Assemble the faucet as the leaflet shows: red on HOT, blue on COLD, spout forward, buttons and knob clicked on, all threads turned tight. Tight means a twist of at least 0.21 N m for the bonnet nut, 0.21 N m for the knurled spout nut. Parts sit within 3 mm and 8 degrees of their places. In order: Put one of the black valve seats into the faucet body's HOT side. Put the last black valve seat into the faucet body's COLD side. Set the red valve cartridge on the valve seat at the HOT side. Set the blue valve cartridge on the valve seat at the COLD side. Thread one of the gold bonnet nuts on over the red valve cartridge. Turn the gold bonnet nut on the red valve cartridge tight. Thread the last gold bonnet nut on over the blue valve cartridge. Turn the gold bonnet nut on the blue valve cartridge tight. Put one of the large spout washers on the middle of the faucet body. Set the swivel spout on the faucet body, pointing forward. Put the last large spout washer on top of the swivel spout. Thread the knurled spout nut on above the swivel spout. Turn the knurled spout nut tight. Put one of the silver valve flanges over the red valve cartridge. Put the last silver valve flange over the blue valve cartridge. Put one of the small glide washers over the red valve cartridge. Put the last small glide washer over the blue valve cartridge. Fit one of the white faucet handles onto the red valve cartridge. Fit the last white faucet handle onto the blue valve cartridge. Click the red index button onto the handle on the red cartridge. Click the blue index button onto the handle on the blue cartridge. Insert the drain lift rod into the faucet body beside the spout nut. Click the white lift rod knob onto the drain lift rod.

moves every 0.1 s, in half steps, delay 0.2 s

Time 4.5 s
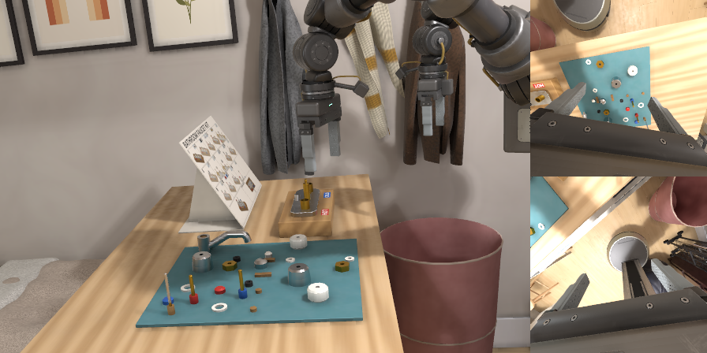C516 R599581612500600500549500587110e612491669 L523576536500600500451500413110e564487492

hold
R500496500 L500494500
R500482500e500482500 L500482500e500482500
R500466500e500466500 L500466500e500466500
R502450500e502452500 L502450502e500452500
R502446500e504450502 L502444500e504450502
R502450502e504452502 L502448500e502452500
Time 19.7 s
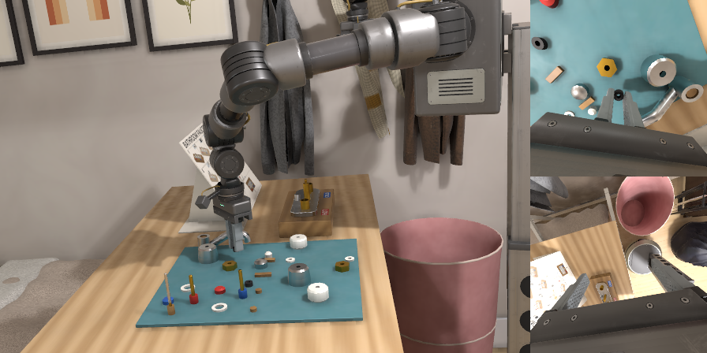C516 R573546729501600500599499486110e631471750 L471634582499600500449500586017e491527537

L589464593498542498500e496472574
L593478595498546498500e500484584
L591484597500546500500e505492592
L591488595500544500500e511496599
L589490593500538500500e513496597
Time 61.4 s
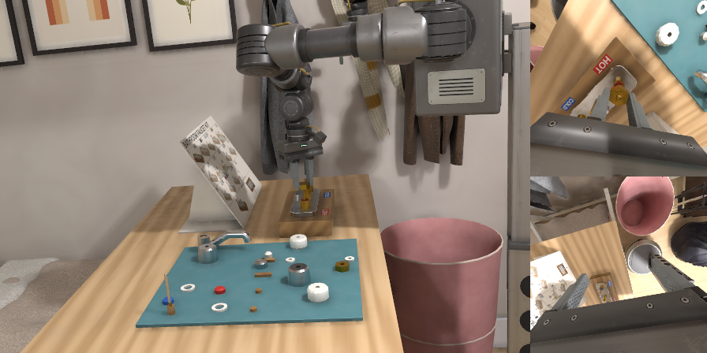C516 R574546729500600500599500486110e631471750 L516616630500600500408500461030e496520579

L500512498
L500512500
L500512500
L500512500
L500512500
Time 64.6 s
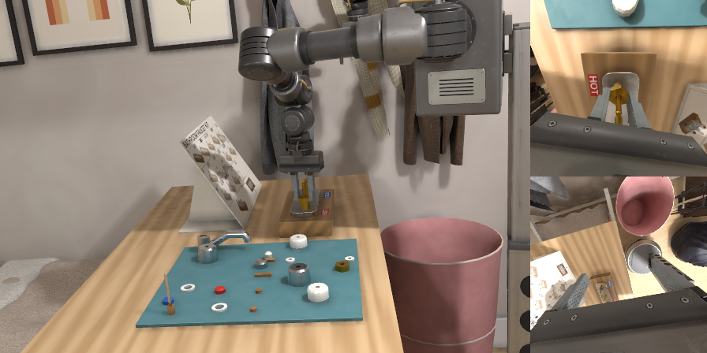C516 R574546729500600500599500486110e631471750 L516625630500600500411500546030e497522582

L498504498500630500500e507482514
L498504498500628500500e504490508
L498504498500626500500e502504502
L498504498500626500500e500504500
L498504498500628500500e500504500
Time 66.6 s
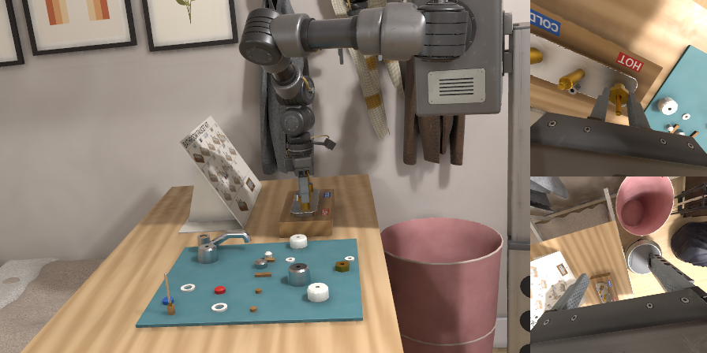C516 R574546729500600500599500486110e631471750 L515625629500600500502500400030e500514587

L500504500500520500500
L500504500500520500500
hold
hold
hold
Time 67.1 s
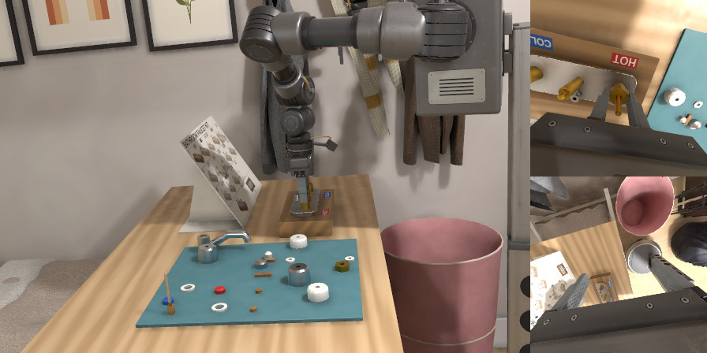C516 R574546729500600500599500486110e631471750 L515625629500600500483500401030e500512588

L500500500500500500500
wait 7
L500500500500500500510
hold
hold
hold
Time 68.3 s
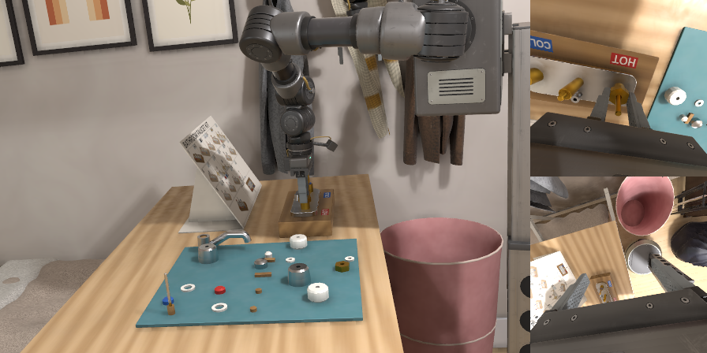C516 R574546729500600500599500486110e631471750 L515625629500600500483500402031e500512588

L500500500500494500500
L500502498500470500500
L500504498500442500500
L498502498500410500500
L500502500500388500500
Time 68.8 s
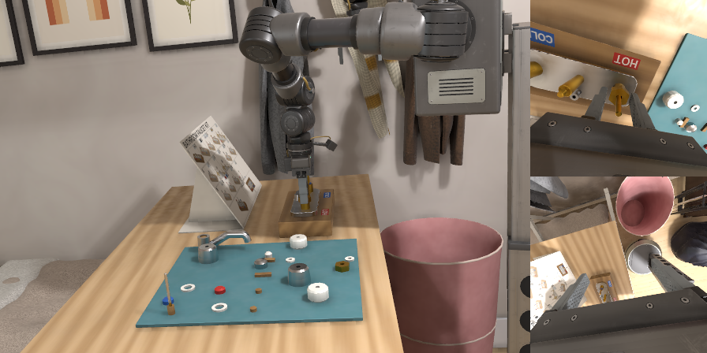C516 R574546729500600500599500486110e631471750 L516625629500600500502500400040e500514587

L500500500500378500500
L500500500500374500500
L500498500500374500500
L500500500500374500500e495526486
L500500498500374500500
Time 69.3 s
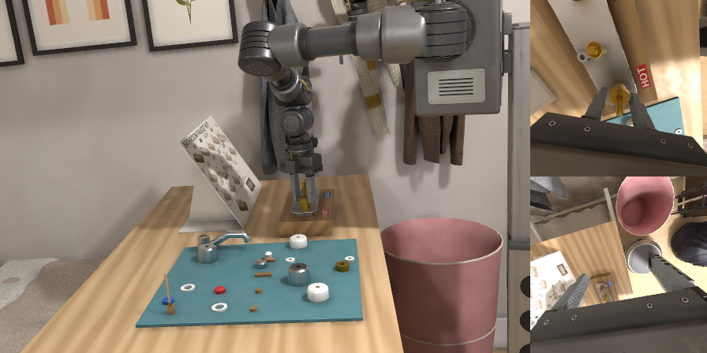C516 R574546729500600500599500486110e631471750 L515625629500600500580499441040e498520583

L500500500500376502500
L500500500500374502500
L500500500500374500500
L500500500500374500500e499526488
L502500500500376500500
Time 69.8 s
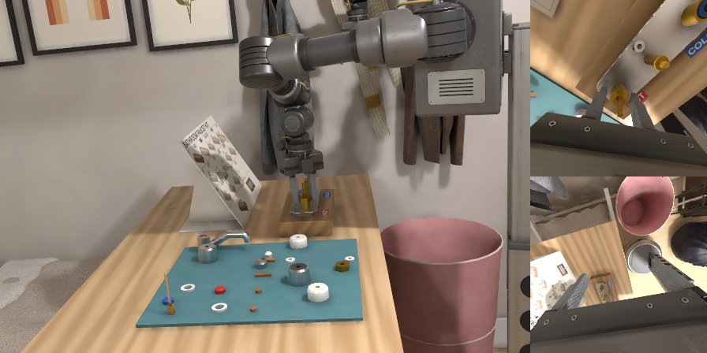C516 R574546729500600500599500486110e631471750 L515625629500600500590500544040e497527580

L502500498500374500500e500506498
L500500498500382500500e500500500
L500500500500410500500
L500500500500440500500
L500500500500456500500e500496502
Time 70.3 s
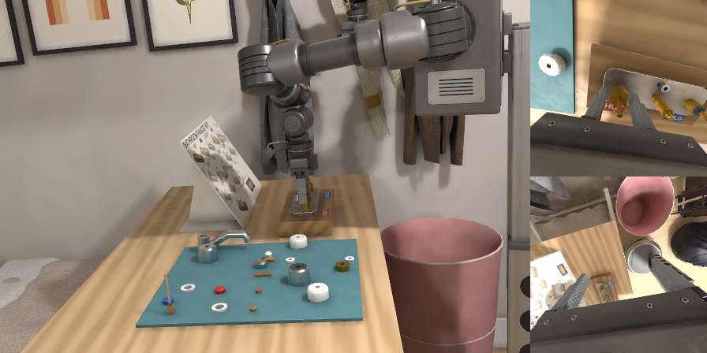C516 R574546729500600500599500486110e631471750 L515625629500600500507500600040e496531578

L500500500500460500500e501486510
L500500500498460500500
L500498500500450500500
L502500500500422500500e500508498
L500500498500394500500e500496502
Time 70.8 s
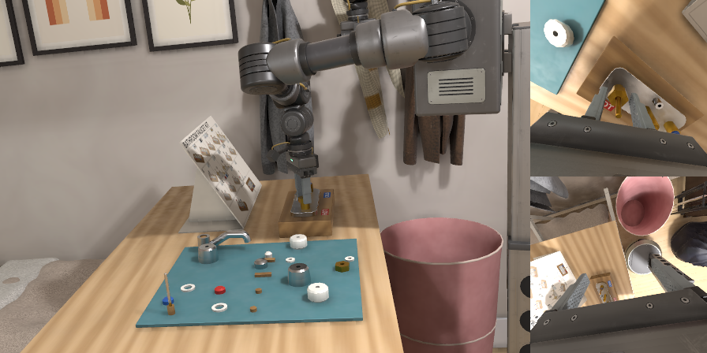C516 R574546729500600500599500486110e631471750 L515625629500600500468500595040e497530578

L500500498500378500500
L500498500500376500500e500494502
L500500500500374500500e500498500
L500498500500382500500e500500500
L500500498500402500500e500496502
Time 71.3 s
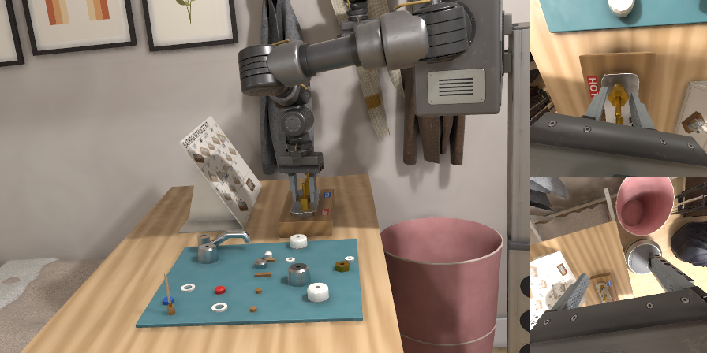C516 R573546729500600500599500486110e631471750 L515625629500600500404500529040e496531578

L500500498500428500482
L500500500500460500500
hold
hold
hold
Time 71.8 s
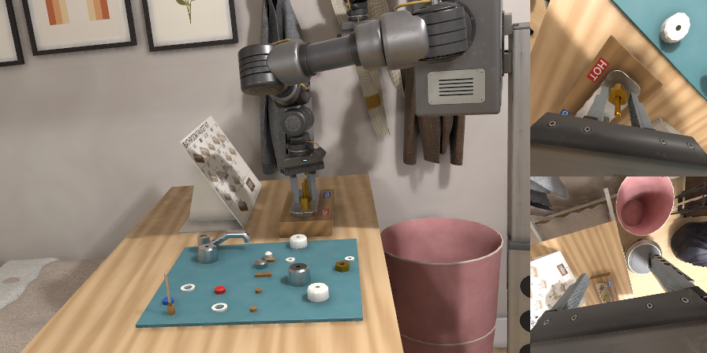C516 R574546729500600500599500486110e631471750 L516625629500600500406500466030e496531578

hold
L498500500500506500500
L498500500500528500500
L498500500500556500500e500484504
L498500500500584500500
L498500500500606500500
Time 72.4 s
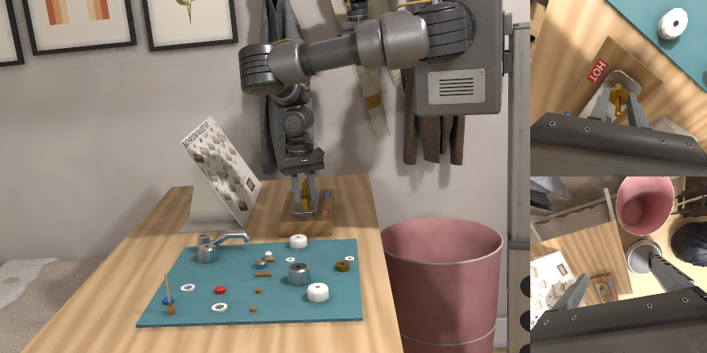C516 R574546729500600500599500486110e631471750 L516625629500600500403500477030e496530578

L498500500500616500500e501472510
L498500500500612500500
L498500500500586500500
L498500500500560500500
L498500500500544500500e502486506
